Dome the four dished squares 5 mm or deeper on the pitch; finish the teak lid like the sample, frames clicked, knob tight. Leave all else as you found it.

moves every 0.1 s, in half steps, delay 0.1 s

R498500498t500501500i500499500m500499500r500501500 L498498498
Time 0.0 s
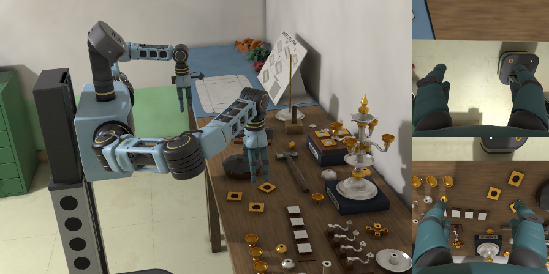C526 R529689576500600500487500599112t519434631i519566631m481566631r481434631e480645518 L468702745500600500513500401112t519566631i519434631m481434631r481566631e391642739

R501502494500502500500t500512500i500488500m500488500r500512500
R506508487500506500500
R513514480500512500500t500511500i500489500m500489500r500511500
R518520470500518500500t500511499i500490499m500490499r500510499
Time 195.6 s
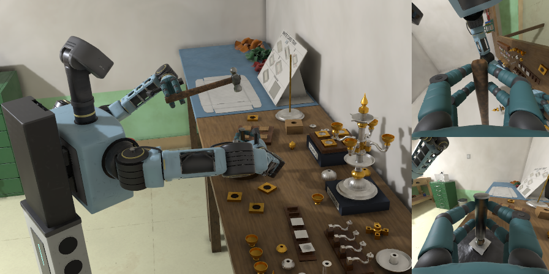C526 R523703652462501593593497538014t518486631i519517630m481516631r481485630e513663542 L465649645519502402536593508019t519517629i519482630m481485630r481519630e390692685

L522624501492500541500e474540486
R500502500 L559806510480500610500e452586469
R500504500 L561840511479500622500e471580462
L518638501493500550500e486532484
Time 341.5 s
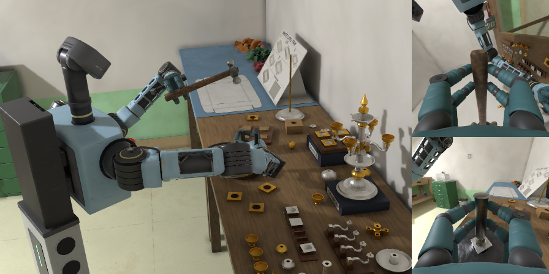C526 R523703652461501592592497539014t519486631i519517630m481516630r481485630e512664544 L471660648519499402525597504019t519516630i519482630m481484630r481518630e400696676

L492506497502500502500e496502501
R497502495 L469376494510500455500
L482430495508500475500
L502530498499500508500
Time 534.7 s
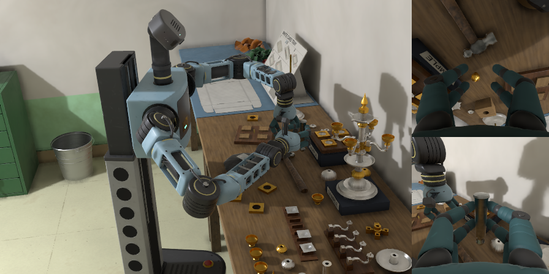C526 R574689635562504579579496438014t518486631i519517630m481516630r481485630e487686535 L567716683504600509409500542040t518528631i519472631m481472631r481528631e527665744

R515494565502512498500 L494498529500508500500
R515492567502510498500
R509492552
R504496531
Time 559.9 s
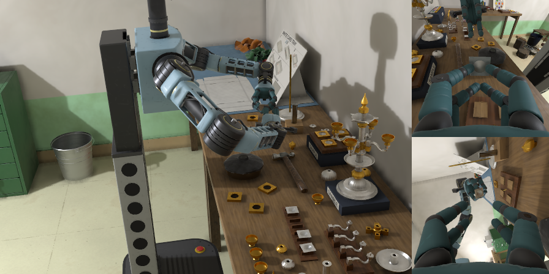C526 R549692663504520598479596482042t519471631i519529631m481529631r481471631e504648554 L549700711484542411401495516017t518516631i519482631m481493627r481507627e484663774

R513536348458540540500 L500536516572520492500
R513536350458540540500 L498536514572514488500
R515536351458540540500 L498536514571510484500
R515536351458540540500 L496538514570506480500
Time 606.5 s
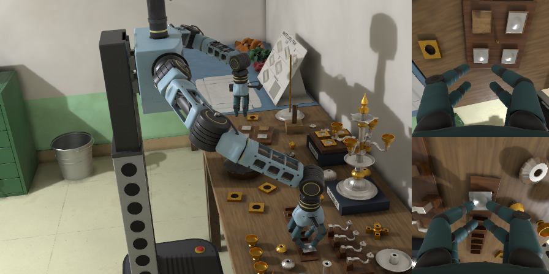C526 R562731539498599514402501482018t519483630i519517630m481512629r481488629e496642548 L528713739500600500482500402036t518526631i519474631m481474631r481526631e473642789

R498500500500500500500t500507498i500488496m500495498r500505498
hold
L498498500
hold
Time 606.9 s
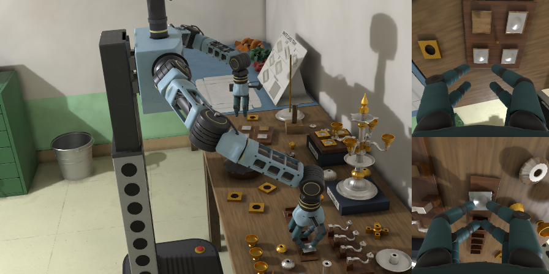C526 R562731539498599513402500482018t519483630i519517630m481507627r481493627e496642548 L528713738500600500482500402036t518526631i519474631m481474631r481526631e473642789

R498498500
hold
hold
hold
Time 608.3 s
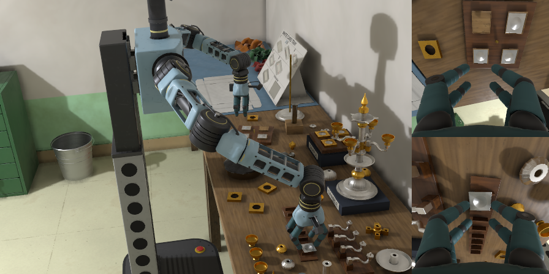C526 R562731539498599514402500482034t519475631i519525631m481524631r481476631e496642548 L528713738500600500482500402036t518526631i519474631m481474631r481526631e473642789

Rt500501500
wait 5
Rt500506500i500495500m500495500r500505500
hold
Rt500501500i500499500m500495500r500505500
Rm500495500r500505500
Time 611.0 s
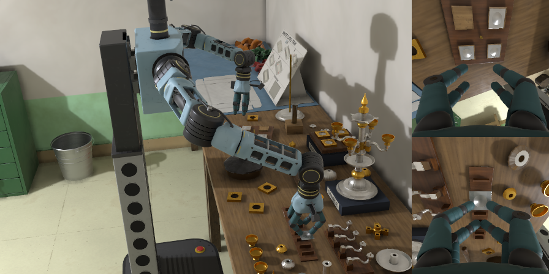C526 R561718543498598518400500494019t519483630i519518630m481508628r481492628e492637545 L527709732486597482479479405041t518529631i519471631m481472631r481528631e474642789

R466390594538588519500t500507498i500489496m500497499r500503499 L484460439433508531500
R461398602543594526500t500508497i500488495m500496498r500504498 L484460439430506526500
R460412608544594531500i500487495m500496498r500504498 L484460439428502524500
R458428613545592537500 L484462441428498520500
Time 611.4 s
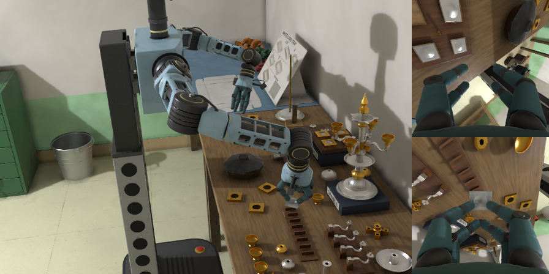C526 R555700558503593538410486541019t519483630i519518630m481507627r481493627e482626541 L524702721469580448481441421042t518529631i519471631m481471631r481529631e476644788

R456452623547588541500 L484462441429494518500
R453474631548586547500 L484464441427490516500
R452490637549582551500 L482464443428484512500
R450498638551578556500 L480466443428480510500
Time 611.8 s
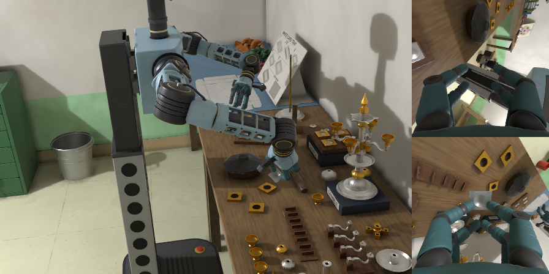C526 R548692579507581558447454571019t519483630i519518630m481507627r481493627e475618541 L521695710464548420491413452042t518529631i519471631m481471631r481529631e475649787

R450502638552574560500 L479466434432476509500
R450502640552572564500e496506499 L476468424434474507500e473536490
R450502640553568568500 L477474420449478505500e478540487
R450500640553562570500 L479484422465484503500e484542482
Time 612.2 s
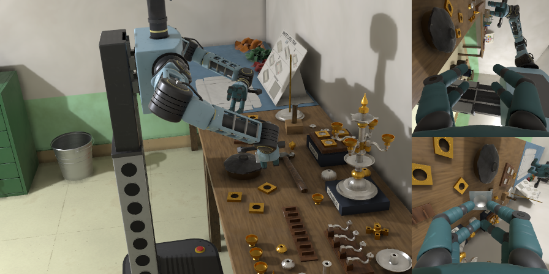C526 R540692603511565575500424565019t519483630i519518630m481507627r481493627e473616541 L518688698474511404499401489042t518529631i519471631m481471631r481529631e470655785

R450502638554556574500 L482492441e488536484
R450502638556552577500 L489496466492496501500
R452504641555546581500
R452504641555542583500
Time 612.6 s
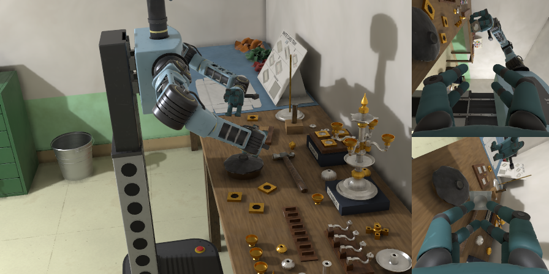C526 R533692627515544588550420532019t519483630i519518630m481507627r481493627e475621541 L516687688479500402500400500042t518529631i519471631m481471631r481529631e468661783

R450504640557536585500
R450504640556530587500
R450504638556524587500
R450504636555518585500
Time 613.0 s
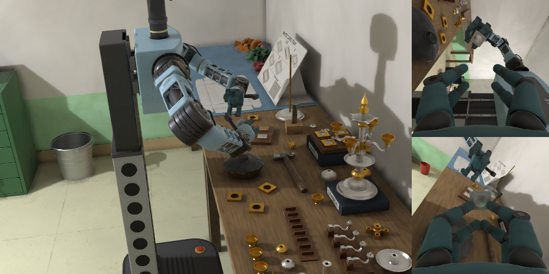C526 R526692647517524595583445499019t519483630i519518630m481507627r481493627e484634542 L516687688479500402500400500042t518529631i519471631m481471631r481529631e467661783

R457504619548514575500
R464502596540510560500
R475502563527508540500
R485500534
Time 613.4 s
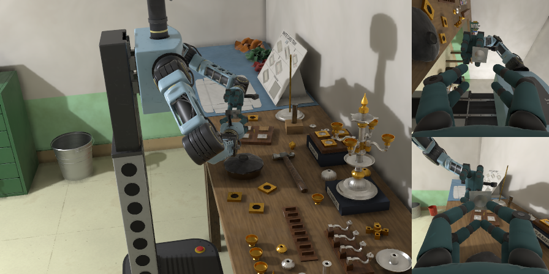C526 R518692670520502598598493480019t519483630i519518630m481507627r481493627e491653550 L516687689479500402500400500042t518529631i519471631m481471631r481529631e467661783

R494500513505502509500
Rt500505498i500491497m500501500r500499500
Rt500503500i500495499m500505502r500496502
Rr500496502
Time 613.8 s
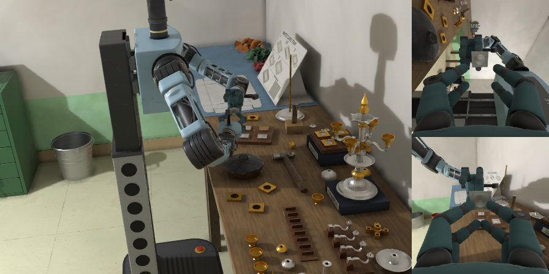C526 R517692672521500598598500479019t519483630i519518630m481507627r481493627e491658552 L516687689479500402500400500042t518529631i519471631m481471631r481529631e467661783

Rt500503499
hold
R496500497
hold
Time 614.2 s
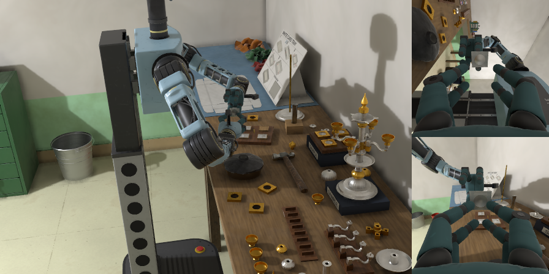C526 R517692672521500598598500479019t519483630i519518631m481511629r481490629e491658552 L516687689479500402500400500042t518529631i519471631m481471631r481529631e467661783

hold
hold
L495496479510500497500
L492496458521500497500
L490496444521500495500
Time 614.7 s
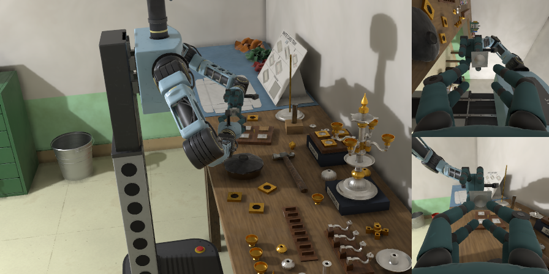C526 R517693672521500598598500479019t519483630i519518631m481511629r481490629e491658552 L516687688479501402500400499042t518529631i519471631m481471631r481529631e468661783

L489500448
L491500464
L494500483502500500500
hold
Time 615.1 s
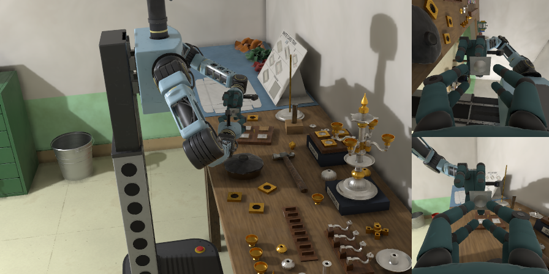C526 R517693672521500598598500479019t519483630i519518631m481511629r481490629e491658552 L515687679479510403498401490042t518529631i519471631m481471631r481529631e470662782

hold
hold
Lt500494500i500506500m500506500r500494500
Lt500488500i500512500m500512500r500488500
Lt500487500i500512500m500512500r500488500
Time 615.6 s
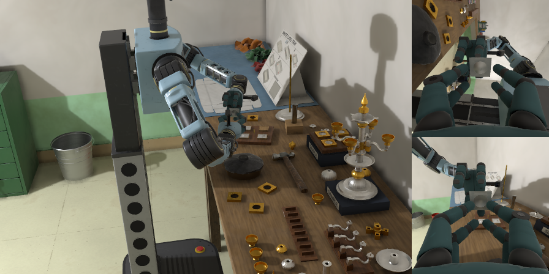C526 R517693672521500598598500479019t519483630i519518631m481511629r481490629e491658552 L514687679479510403498401490040t518528631i519472631m481472631r481528631e471662782

Lt500496500i500503500m500503500r500497500
Ri500494498m500499500 Lt500498498i500505498m500502498r500498498
Rt500504499i500493497m500497499r500502499 Lt500500498i500506497m500502498r500498498
Rt500505499i500491497m500496499r500503499 Lt500494498i500511497m500508498r500492498
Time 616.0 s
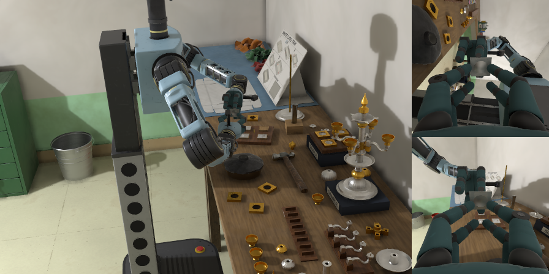C526 R517693672521500598598500479019t519483630i519518631m481511629r481490629e491658552 L515687679479511403498401490025t518519631i519478631m481481631r481519631e470662782

Rt500506498i500490496m500495498r500505498
Rt500507498i500489496m500495498r500505498 Li500509498m500506499r500494499
Rt500508497i500487495m500495497r500505497 Lt500495499i500508498m500504499r500496499
Rm500496498r500504498 Li500509498m500504499r500496499
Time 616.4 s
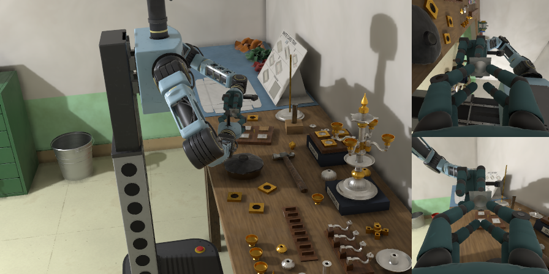C526 R517693672521500598598500479019t519483630i519518630m481507628r481493628e491658552 L515687679479511403498401490018t518517630i519483630m481488629r481512629e470662782

Lt500493498i500510497m500504498r500496498
L496500497i500512496m500504498r500495498
Rt500507498i500489496m500499500r500501500 Lt500492497m500504498
Rt500501499i500497498m500507502r500493502
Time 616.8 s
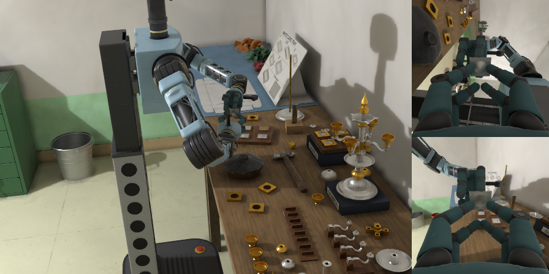C526 R517693672521500598598500479019t519483630i519518630m481506627r481493627e491658552 L515687679479511403498401490017t518517630i519483630m481492627r481508627e470662782

Rt500494500i500505500m500516503r500484503
Rt500491501i500509501m500518503r500482503
Rt500490501i500510501
Ri500510501m500508501
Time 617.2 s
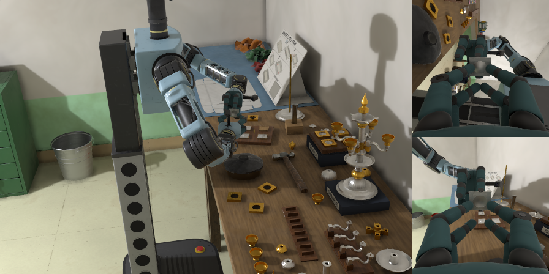C526 R517693672521500598598500479025t519479630i519520630m481518630r481482630e491658552 L514687679479511403498401490017t518516630i519483630m481493627r481507627e470662782

Rt500498501i500505501
Rt500501500i500501500
Ri500498500
Ri500498500
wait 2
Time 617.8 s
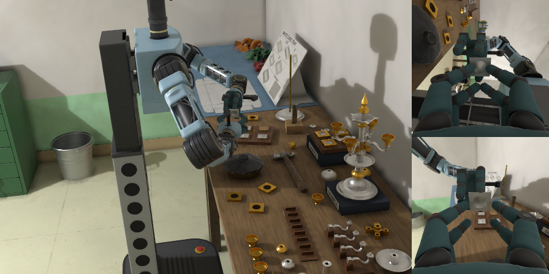C526 R517693672521500598598500479036t519474631i519526631m481526631r481475631e491658552 L514687679479510403498401490017t518516630i519483630m481493627r481507627e470662782

R497500475 L508504527508500497500
R503500452 L521512553521500495500
R538498445 L535526580540500491500
R579498457 L544538589554500489500
R614498480 L552548592566498487500
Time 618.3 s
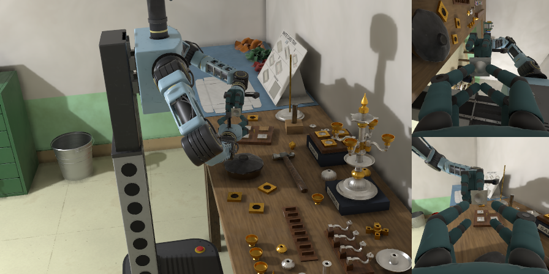C526 R519693666521500598598500479036t519474631i519526631m481526631r481475631e490653549 L517689686480521404496402480017t518516630i519483630m481493627r481507627e470658784

R625500500 L554552590571498486500
R610498510 L554552587573498484500
R583498510 L552552586573498484500
R548496507 L553552584575498484500
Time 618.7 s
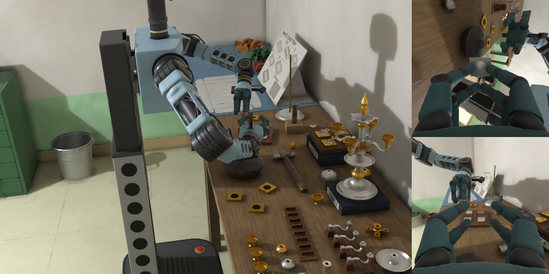C526 R538693665520500598598500480036t519474631i519526631m481526631r481475631e498652552 L526698701483557419490418444017t518516630i519483630m481493627r481507627e473650787

L551554584575500484500e540478491
L553554582575500484500
R500500500 L553556582573500484500
L551556580573498484500
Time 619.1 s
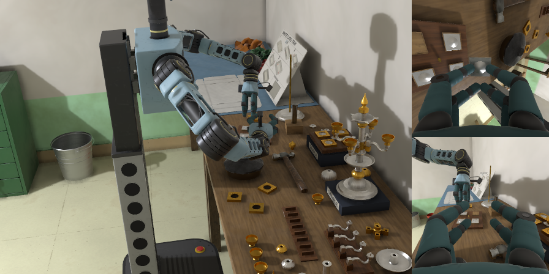C526 R544692665521500598598500479036t519474631i519526631m481526631r481475631e501653554 L535708717490586450484449415017t518516630i519483630m481493627r481507627e479647786

L548554577569498486500
L539544564561500486500
L529534549546500490500
L518520527529500494500
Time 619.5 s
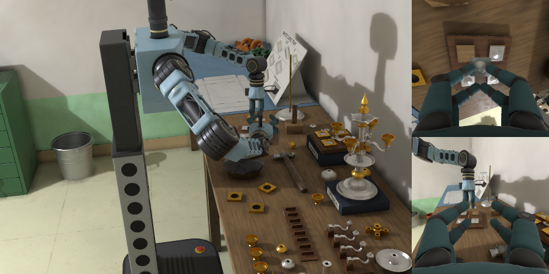C526 R545692665521500598598500479036t519474631i519526631m481526631r481475631e501653554 L544718731497599487483487402017t518516630i519483630m481493627r481507627e485647782

L507510511
hold
hold
hold
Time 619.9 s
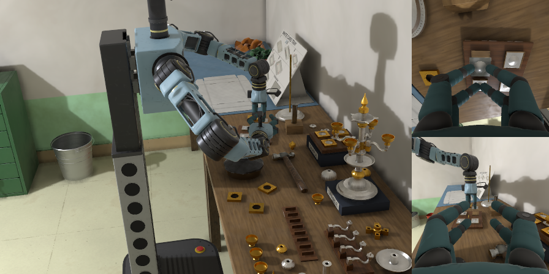C526 R545692665521500598598500479036t519474631i519526631m481526631r481475631e501653554 L547720735500600500483500402017t518516630i519483630m481493627r481507627e488648780

hold
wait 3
L498520498500502498500
L500538498
L500550498
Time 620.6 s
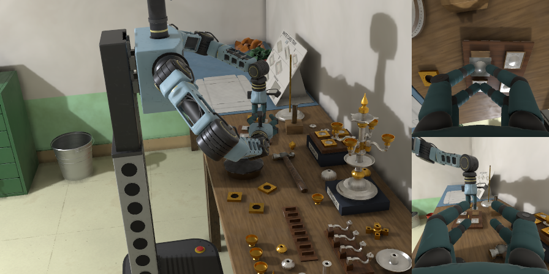C526 R544692665521500598598500479036t519474631i519526631m481526631r481475631e501653554 L547722734500600500482500402017t518516630i519483630m481493627r481507627e488648780

L500544498
L498530500
L498514500
hold
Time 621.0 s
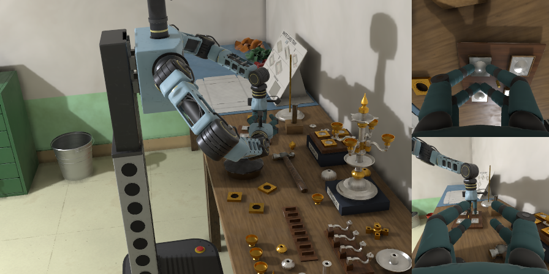C526 R545692665521500598598500479036t519474631i519526631m481526631r481475631e501653554 L547729734500600500481500402017t518516630i519483630m481493627r481507627e489651779

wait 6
L500498502
L500498502498500502500
hold
hold
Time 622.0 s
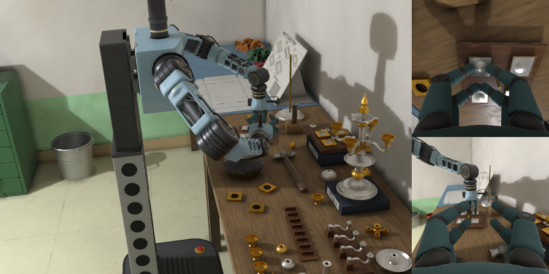C526 R544692665521500598598500479036t519474631i519526631m481526631r481475631e501653554 L547729735500600500481500402017t518516630i519483630m481493627r481507627e488651778

L498498500500500500500
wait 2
Lt500494498i500511496m500500501r500500499
Lt500500499i500503498m500492502r500508502
Lt500507501i500494501m500484504r500516504
Lt500509501i500491501m500482503r500518504
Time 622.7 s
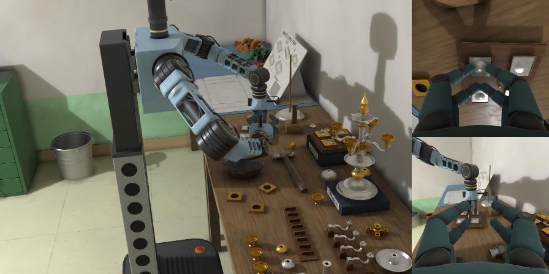C526 R545692665521500598598500479036t519474631i519526631m481526631r481475631e501653554 L547729735500600499482499402017t518517630i519483630m481492628r481508627e488651778

Lt500509501i500490501
Lt500505500i500494500m500493501
Lt500502500
hold
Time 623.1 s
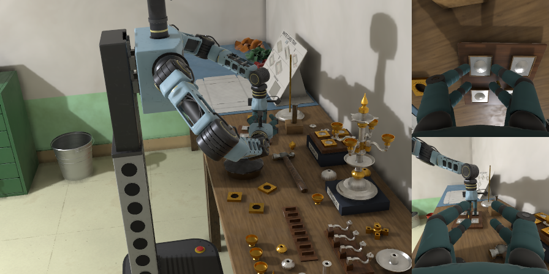C526 R544692665521500598598500479036t519474631i519526631m481526631r481475631e501653554 L547729735500600499482499402036t518526631i519474631m481475631r481525631e488651778

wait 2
L497474506t500511500i500488500m500488500r500512500
L496448514
L492424541500498500500e477460531
L488418573500496500500e462450541
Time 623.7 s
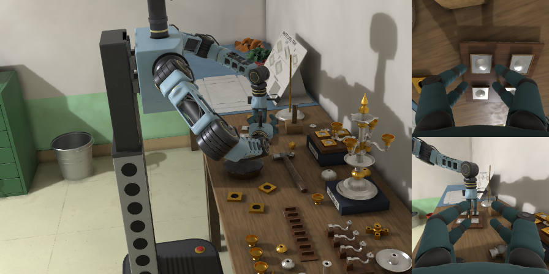C526 R545692665521500598598500479036t519474631i519526631m481526631r481475631e501653554 L547726735500600500482499402052t518534631i519466631m481467631r481533631e488650780

L483438607500494500500
L480466628500494500500
L481502633502494500500
L482528627502494500500
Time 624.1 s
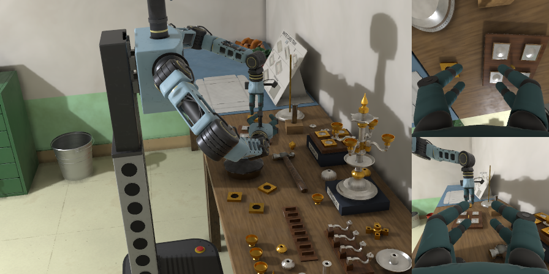C526 R544692665521500598598500479036t519474631i519526631m481526631r481475631e501653554 L545715751500600499484499401059t518537631i519462631m481463631r481537631e479642787

L484542599
L488544571502496500500
L493530537
hold
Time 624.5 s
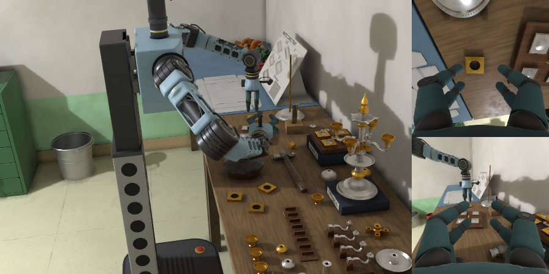C526 R544692666521500598598500479036t519474631i519526631m481526631r481475631e501653554 L542721769500600500487500401059t518537631i519462631m481462631r481537631e473641790

L497504504
hold
hold
hold
L500512498
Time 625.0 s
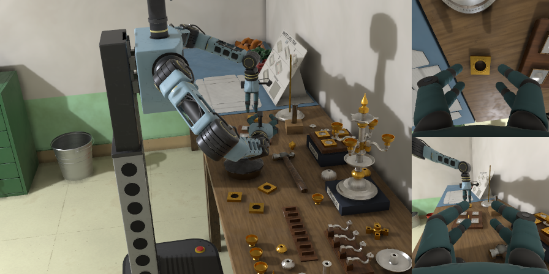C526 R544692666521500598598500479036t519474631i519526631m481526631r481475631e501653554 L542723771500600500488500401059t518537631i519462631m481462631r481537631e472642790

L500528498500502500500
L500544498
L500550498
L500546500
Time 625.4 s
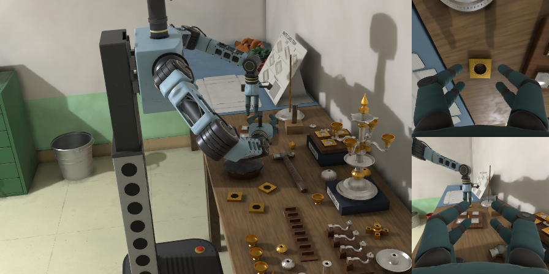C526 R544692666521500598598500479036t519474631i519526631m481526631r481475631e501653554 L542728771500600500487500401059t518537631i519462631m481462631r481538631e473643789

L498536500
L498522500
hold
hold
